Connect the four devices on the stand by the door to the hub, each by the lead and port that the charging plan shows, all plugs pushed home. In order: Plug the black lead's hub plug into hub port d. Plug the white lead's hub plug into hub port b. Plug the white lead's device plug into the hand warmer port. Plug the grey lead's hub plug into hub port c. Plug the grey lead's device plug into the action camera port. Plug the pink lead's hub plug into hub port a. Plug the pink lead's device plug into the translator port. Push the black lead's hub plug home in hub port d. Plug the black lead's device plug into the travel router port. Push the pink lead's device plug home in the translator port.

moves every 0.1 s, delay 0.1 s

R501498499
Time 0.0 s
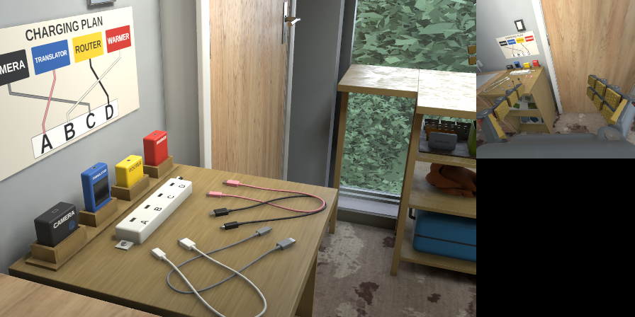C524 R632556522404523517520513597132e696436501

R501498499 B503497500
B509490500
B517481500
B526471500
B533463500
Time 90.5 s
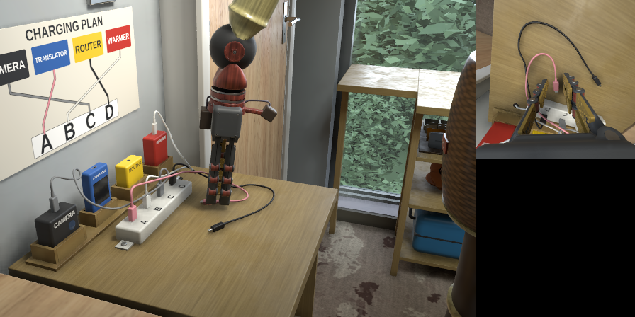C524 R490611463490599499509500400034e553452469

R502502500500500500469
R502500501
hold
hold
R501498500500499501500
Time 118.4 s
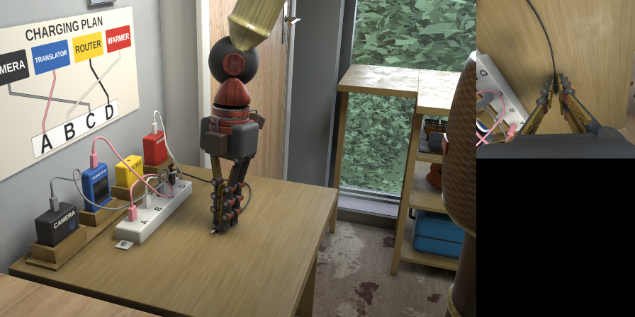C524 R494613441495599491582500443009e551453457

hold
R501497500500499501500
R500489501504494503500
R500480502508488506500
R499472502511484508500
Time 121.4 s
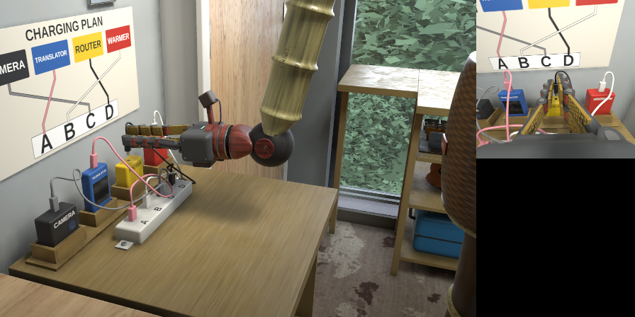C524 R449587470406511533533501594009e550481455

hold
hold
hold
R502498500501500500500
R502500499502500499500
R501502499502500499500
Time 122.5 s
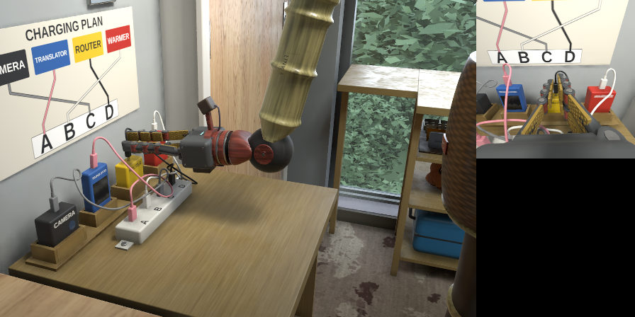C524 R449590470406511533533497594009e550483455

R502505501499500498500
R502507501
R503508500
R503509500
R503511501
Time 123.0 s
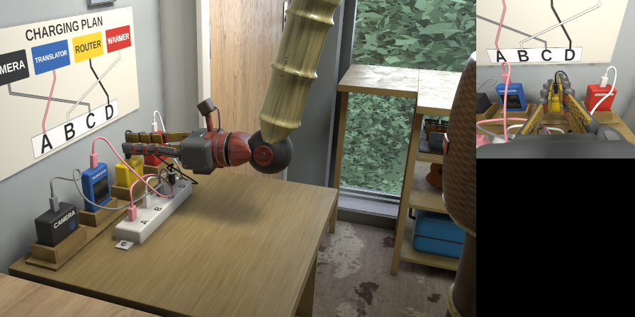C524 R449591470407511534534497594009e549484455

R502512501
R503511501
R502498501500500499500
R502498501499500498500
hold
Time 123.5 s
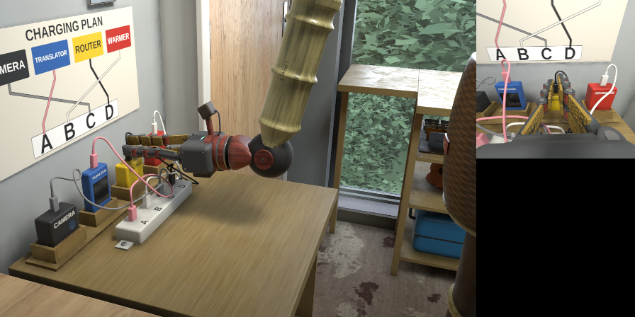C524 R449592470407511534533497594009e549486454

hold
hold
hold
hold
R503499500500500499511
hold
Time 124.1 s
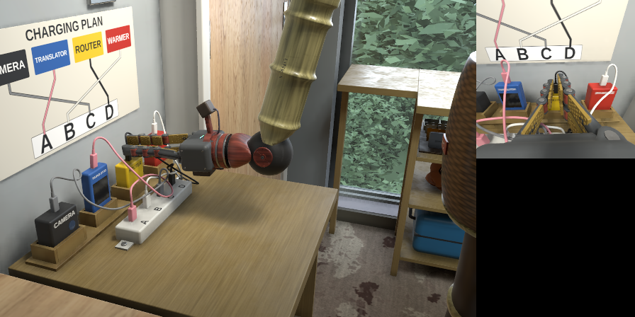C524 R449592470407512534534498594009e549485454

hold
R502499501
hold
hold
hold
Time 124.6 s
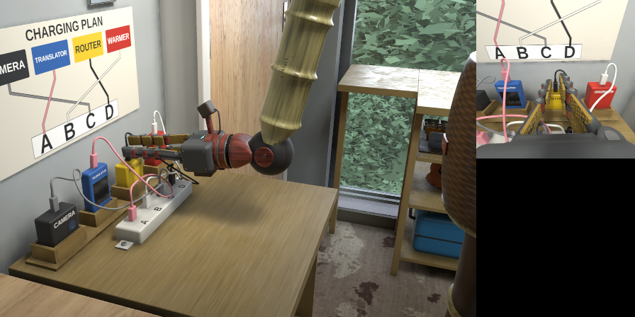C524 R450593470407513534534497594019e550484454

hold
R505496499
R514492496
R525486492499500499508
R534478489499500496500
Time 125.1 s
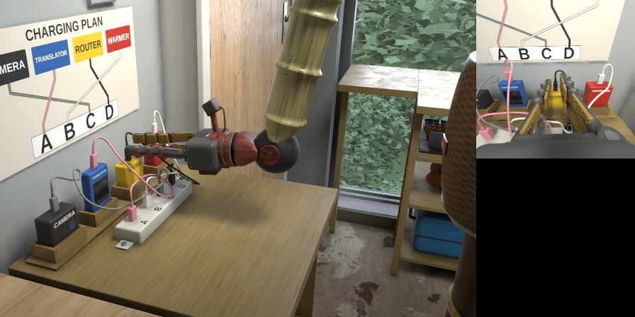C524 R452592469407513534534497594020e550482454

R538470488498500493525
R537464488496500490500
R534462489495500488536
R531462490496501487500
R527467491496501488527
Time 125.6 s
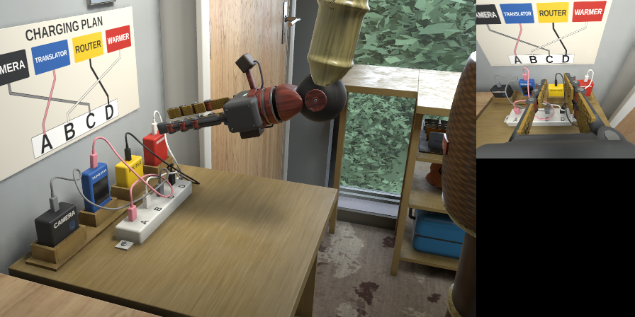C524 R472574462410531532532498595043e562456449

R521474493497500491500
R514483496498500494500
R507491499
hold
hold
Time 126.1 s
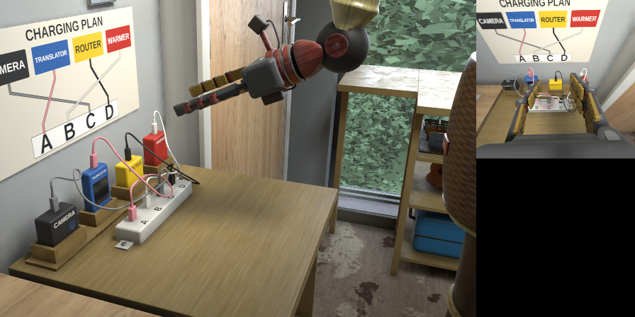C524 R480565459415542531533497595065e573437450

hold
R495503493501500503497
R487509485502500507490
R479517476503500511500
R473521471503500513483
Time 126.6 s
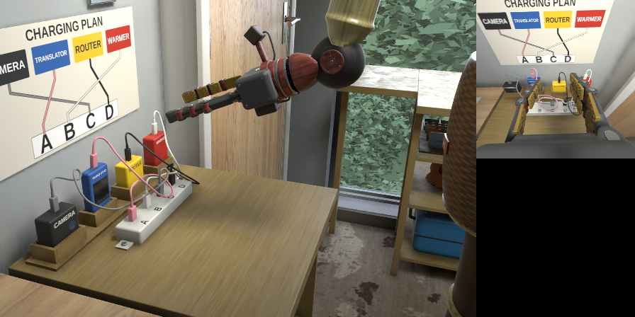C524 R476568455412536532533498594066e570442447

R471523469503500515500
R470521470503500515483
R469519480503500512500
R467514491502500508500
R467510503501499504500
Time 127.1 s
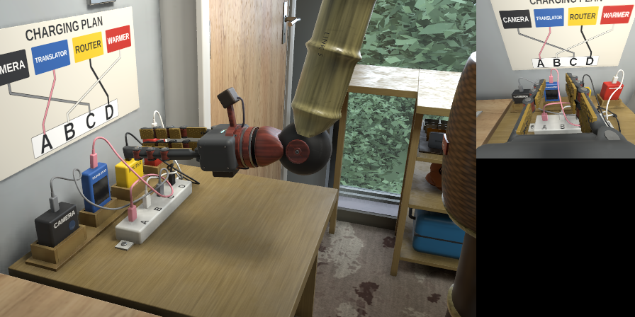C524 R458581441407513534534499594046e560472434

R468506509
R473504510
R477502507
R482499504
R487498501
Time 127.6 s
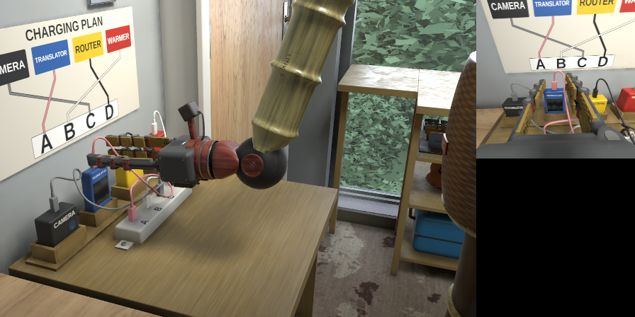C524 R443585444406510534534499594046e554483438

R494496501
R499497501
hold
hold
R501498501500500500460
R501498501500500501460
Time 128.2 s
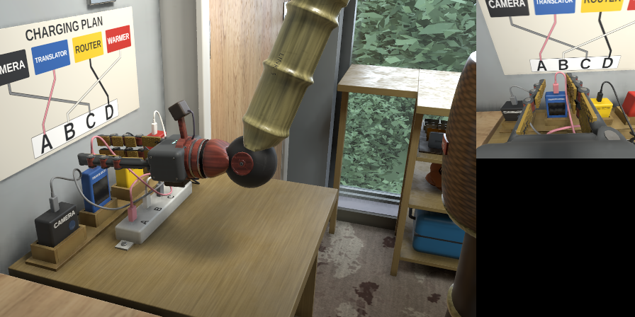C524 R440585444406511533533500594046e553484439

R502498501500500501460
hold
hold
R501498501500500500460
R501498501500500500464
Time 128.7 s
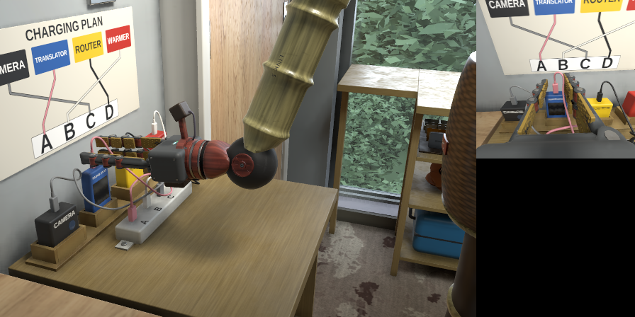C524 R440585444406510533533500594032e553485439

hold
hold
hold
hold
hold
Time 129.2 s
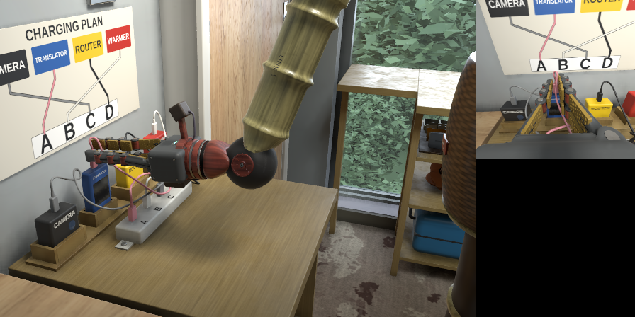C524 R440585444406510533533500594012e553485439

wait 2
R501499501500499499500
R501501500
R502502500500499499500
R502504500
R502505501499499498500
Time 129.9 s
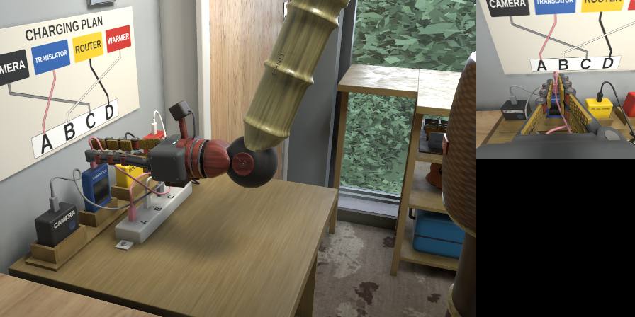C524 R440585444406510533533499595012e553485440

R502507500
hold
R503506500
R502502501500500499500
R501499501500500500500
